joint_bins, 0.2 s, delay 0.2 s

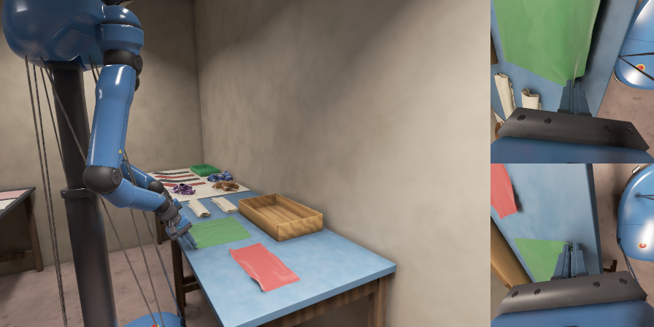R joints -54 -29 94 -32 -50 -18, 268 -113 24, 51 0 -86, -86 1 -51, 6. L joints -41 -32 95 -29 -43 149, 269 147 24, 50 0 -87, -87 0 -50, 2. Torso joints 837. Base. Camera 92 -1197 541, 36 92 -17, 93 -37 -4

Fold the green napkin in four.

128 128 128 128 128 128 3 128 128 128 128 128 128 8 128 128 128 128
